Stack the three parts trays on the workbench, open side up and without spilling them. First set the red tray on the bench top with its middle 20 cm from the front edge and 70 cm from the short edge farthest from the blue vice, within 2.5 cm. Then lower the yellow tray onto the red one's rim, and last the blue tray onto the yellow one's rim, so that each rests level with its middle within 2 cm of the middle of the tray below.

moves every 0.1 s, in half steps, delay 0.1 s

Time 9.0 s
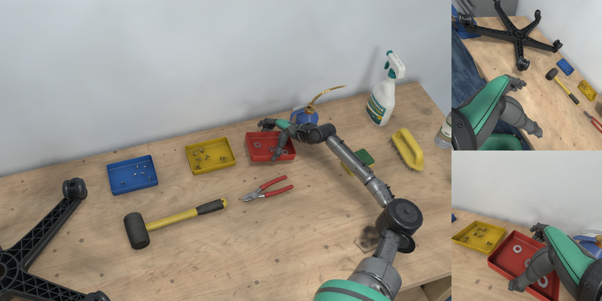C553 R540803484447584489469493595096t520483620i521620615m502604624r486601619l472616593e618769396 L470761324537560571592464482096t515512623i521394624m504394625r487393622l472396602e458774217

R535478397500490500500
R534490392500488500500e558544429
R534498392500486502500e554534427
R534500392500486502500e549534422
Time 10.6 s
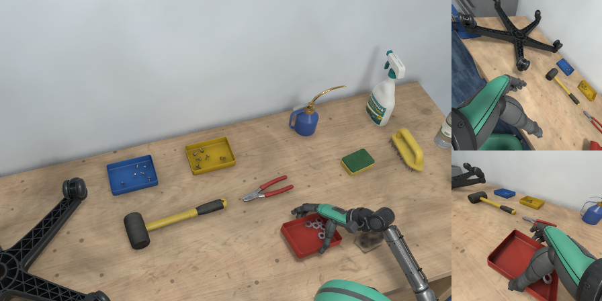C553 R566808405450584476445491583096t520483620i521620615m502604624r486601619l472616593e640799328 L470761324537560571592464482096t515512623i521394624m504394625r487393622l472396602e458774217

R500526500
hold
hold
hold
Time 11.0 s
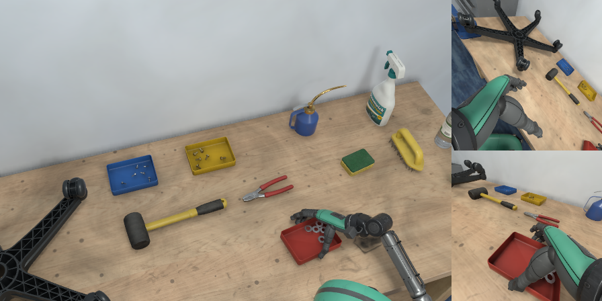C553 R566813405451583476444491583096t520483620i521620615m502604624r486601619l472616593e638800325 L470761324537560571592464482096t515512623i521394624m504394625r487393622l472396602e458774217

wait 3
R500500498504496499500
R498500498509492498500
R496502499511490498500
R496504499509490498500
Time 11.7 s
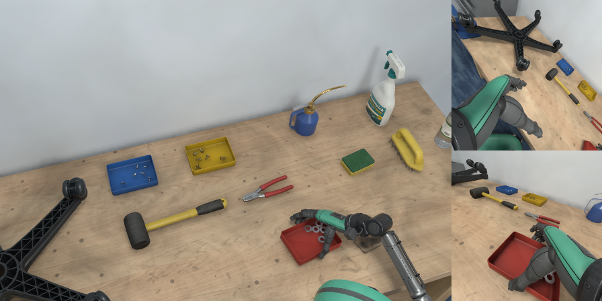C553 R566813404452585477442489581096t520483620i521620615m502604624r486601619l472616593e638800325 L470761324537560571592464482096t515512623i521394624m504394625r487393622l472396602e458774217

R496508499509492498500
R498508500506494499500
R498506500
R500506498
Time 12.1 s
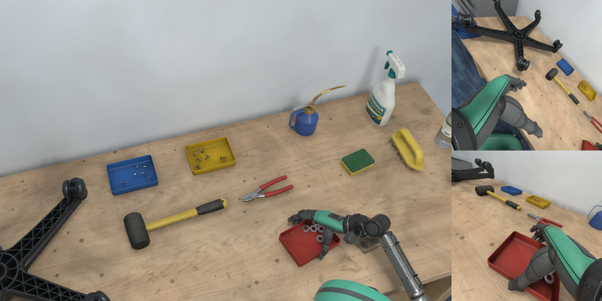C553 R565814404454587479437485576096t520483620i521620615m502604624r486601619l472616593e638801325 L470761324537560571592464482096t515512623i521394624m504394625r487393622l472396602e458774217

hold
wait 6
R500502500t499503501m500498500r500497500l500501499
Rt500499500m500499500r500500501l500501500
Rt500499499i500501499m500501500r500501500l500501499
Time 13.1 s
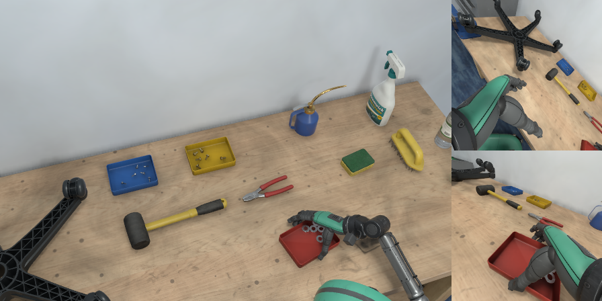C553 R565815404454587479437485576096t520483620i521620615m502605623r486601619l472616593e638801324 L470761324537560571592464482096t515512623i521394624m504394625r487393622l472396602e458774217

Rt500498499i500502498m500502500r500502500l500502498
Rt500498498i500503497m500503500r500502500l500501499
Rt499497498i500504497m500503500r500503500l500501499
Rt499492495i500508494m501511495r500510499l498507493
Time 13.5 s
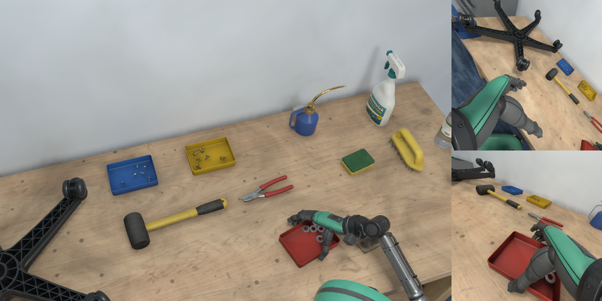C553 R565815404454587479437485576096t520481619i521622613m502607623r487604619l472617592e638801324 L470761324537560571592464482096t515512623i521394624m504394625r487393622l472396602e458774217

Rt497490495m501516490r501515495l498508491
Ri500505496m501515490r501516492l498505494
Rt496495496m501509494l500501499
Ri500500501r500507494l501498503
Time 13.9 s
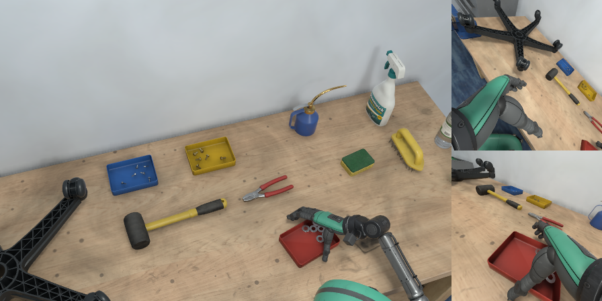C553 R565815404454587479437485576096t517471614i521629607m503623614r487620614l470624585e638801324 L470761324537560571592464482096t515512623i521394624m504394625r487393622l472396602e458774217

Ri500498502r500504497l501497504
R500486500i500496503
R500466500i500495503
R492442509i500496503
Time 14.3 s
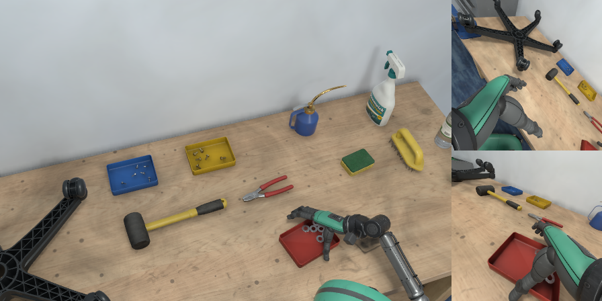C553 R565813404454587479437485576096t515470612i521627610m504625613r487625610l471621588e638801325 L470761324537560571592464482096t515512623i521394624m504394625r487393622l472396602e458774217

R478424522
R460428541
R440450562e511472614
R427474576500502500500
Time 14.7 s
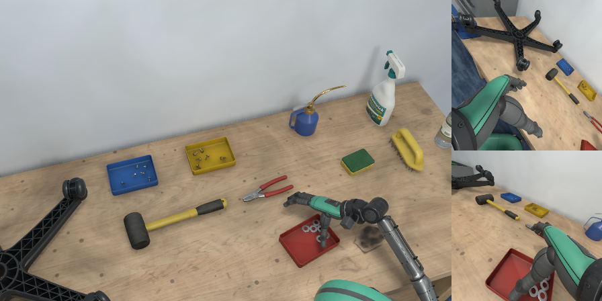C553 R559800410455587479437485576096t515470612i521624612m504625613r487625610l471621589e641798337 L470761324537560571592464482096t515512623i521394624m504394625r487393622l472396602e458774217

R424490579500506502500
R424498579498512502500
R424500581498514502500
R422500581497516504500
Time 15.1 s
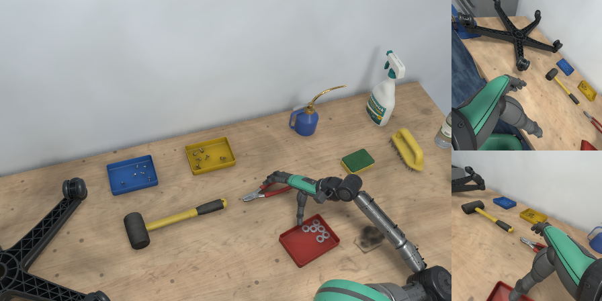C553 R544798426454586479441487579096t515470612i521624612m504625613r487625610l471621589e639792361 L470761324537560571592464482096t515512623i521394624m504394625r487393622l472396602e458774217

R422500581497516504500e464464587
R424502579497516504500e460456582
R424500579498516502500
R424500581498516502500
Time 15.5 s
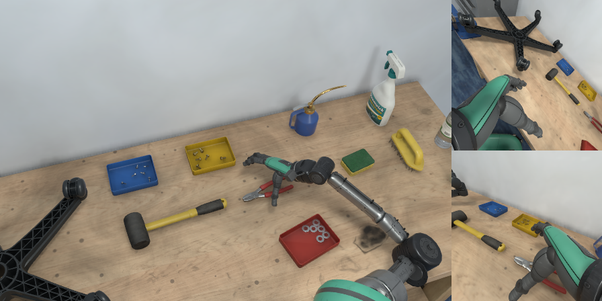C553 R528798443450585482449489585096t515470612i521624612m504625613r487625610l471621589e631785379 L470761324537560571592464482096t515512623i521394624m504394625r487393622l472396602e458774217

R424500581498516502500
R424500581497518504500
R424500579497518504500
R424500579497516504500
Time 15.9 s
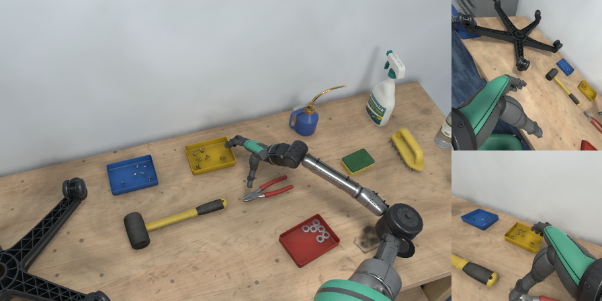C553 R512798459448584485459491591096t515470612i521624612m504625613r487625610l471621589e619773395 L470761324537560571592464482096t515512623i521394624m504394625r487393622l472396602e458774217

R424500579497516504500
R426506580498514502500e397410540
R429516578498510500500e382430531
R442528562500506500500
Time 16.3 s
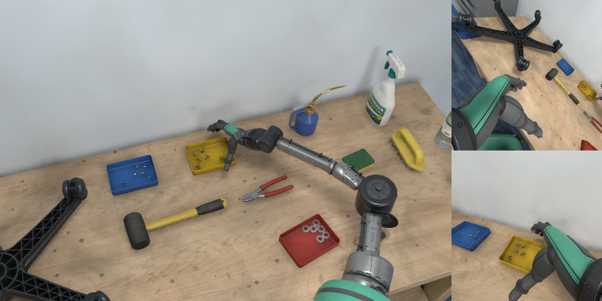C553 R497799475446583487467493594096t515470612i521624612m504625613r487625610l471621589e600755405 L470761324537560571592464482096t515512623i521394624m504394625r487393622l472396602e458774217

R462536540
R486534520
R501520508
hold
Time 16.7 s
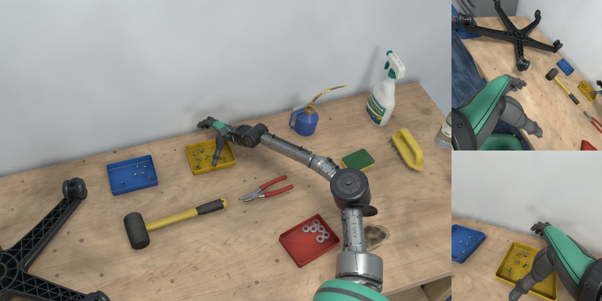C553 R490805482445583488469494595096t515470612i521624612m504625613r487625610l471621589e584751408 L470761324537560571592464482096t515512623i521394624m504394625r487393622l472396602e458774218

hold
Re498490502
hold
hold
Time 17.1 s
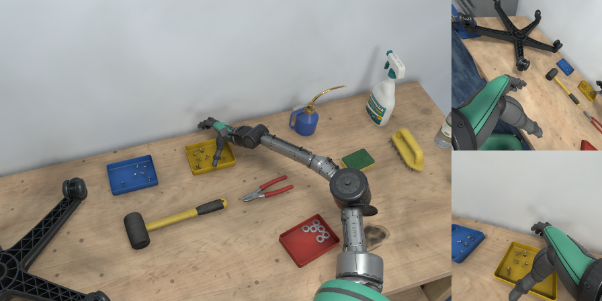C553 R490805483445583488469493595096t515470612i521624612m504625613r487625610l471621589e584750408 L470761324537560571592464482096t515512623i521394624m504394625r487393622l472396602e458774217

hold
R500500502
hold
hold
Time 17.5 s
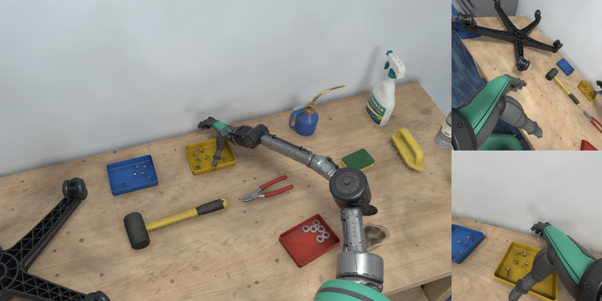C553 R490805483445583488469493595096t515470612i521624612m504625613r487625610l471621589e584750408 L470761324537560571592464482096t515512623i521394624m504394625r487393622l472396602e458774217

R502524498500502502500t500503502i500496503m500496503r500496503l501496504
R506550499
R508564501m500496503l501497503
R506554503t500500501i500501500m500499500e486510501
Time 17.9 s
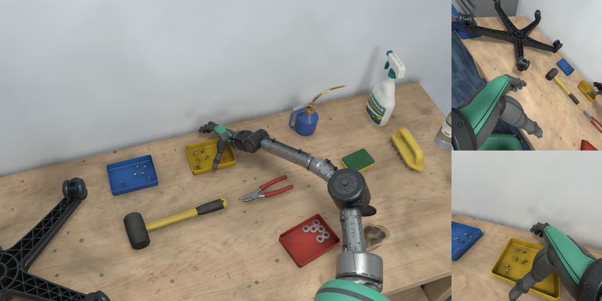C553 R491812483445582489470493595096t515472613i521620615m504621616r487622612l472617592e583751408 L470761324537560571592464482096t515512623i521394624m504394625r487393622l472396602e458774217

R502532500t500502501i500499500m500499500e486500501
R500510500t500499499i500500501
Rt500500499i500498501
Rt500504502i500497502m500498501
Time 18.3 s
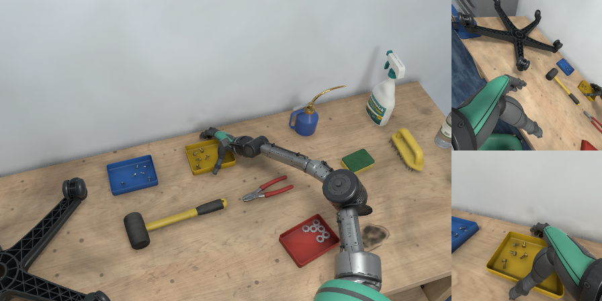C553 R491818483444582489470493595096t515472614i521620615m504620616r487621612l472617592e581753408 L470761324537560571592464482096t515512623i521394624m504394625r487393622l472396602e458774217

Rr500494505l500495505
Rl500497502
Rl500499500
Rt499502501i500499501m500499501r500497501l500500501
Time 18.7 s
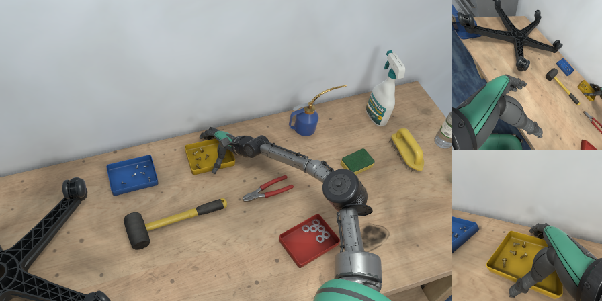C553 R491817483444582489470493595096t516477616i521617617m504619617r487616617l472614595e581753408 L470761324537560571592464482096t515512623i521394624m504394625r487393622l472396602e458774217

Rt500502501i500499500r500505496l500503498
Rt500503501
Rt501497500i500504498m500497503r500496503
Rt503506503i500504498m500493502r499492503
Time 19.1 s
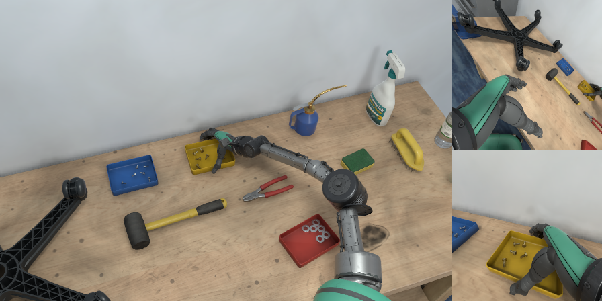C553 R491818483445582489470493595096t515480617i521616617m504618618r487619614l472617592e581753408 L470761324537560571592464482096t515512623i521394624m504394625r487393622l472396602e458774217

Rt504511505m500492502
Rt498506503m500491502r499491503
Rt500501501m500494502r500491502
Rt503497500m500494502r500491502
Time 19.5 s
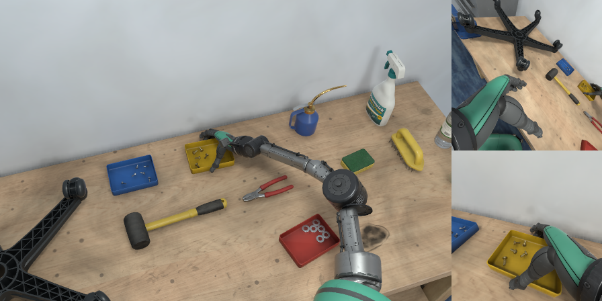C553 R491817483444582489470493595096t517485621i521620615m504609621r487608619l472618592e581753408 L470761324537560571592464482096t515512623i521394624m504394625r487393622l472396602e458774217

Rt508499500m500494502r501491502
Rt505500500m500494502r500491502
Rt498502501m499494502r500491501
Rt494502501m499493501r500491501
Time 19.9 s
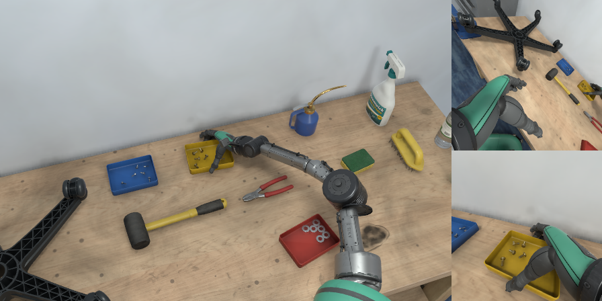C553 R491817483444582489470493595096t524480620i521620615m504604623r487601620l472617592e581753408 L470761324537560571592464482096t515512623i521394624m504394625r487393622l472396602e458774217

hold
hold
R500498498
R500494498
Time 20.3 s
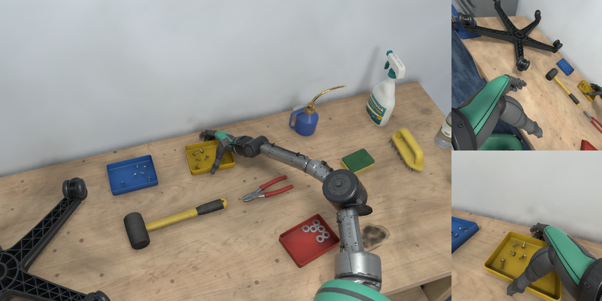C553 R491817483444582489470493595096t519477618i521620615m503601623r487599620l472617592e581753408 L470761324537560571592464482096t515512623i521394624m504394625r487393622l472396602e458774217

R500488500
R502480500t499506503
R502464500m500497500
R503450496t500507503
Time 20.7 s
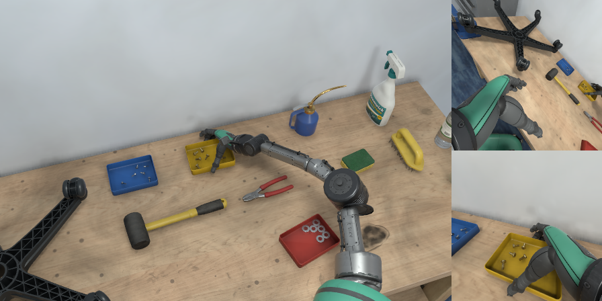C553 R491815483445582489470493595096t519476618i521620615m503601623r487599621l472617592e582752408 L470761324537560571592464482096t515512623i521394624m504394625r487393622l472396602e458774217

R513434486
R529430473
R554442451500496500500e601514484
R574464432500492500500e629590475 L502498498
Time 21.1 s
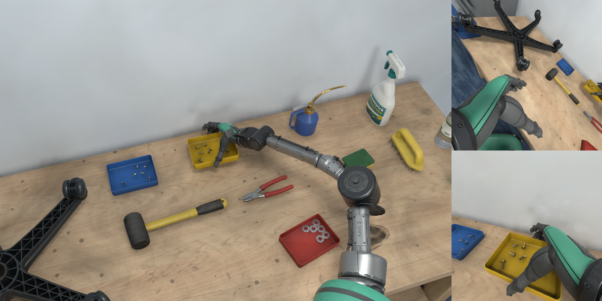C553 R495802479444582489470493595096t520476618i521620615m503601623r487599621l472617592e589747407 L470761324538560571592464482096t515512623i521394624m504394625r487393622l472396602e458774217

R578484421500490500500e623652462
R576494420500488500500e589666449
R580500421500488500500e567642437
R582500420500486500500
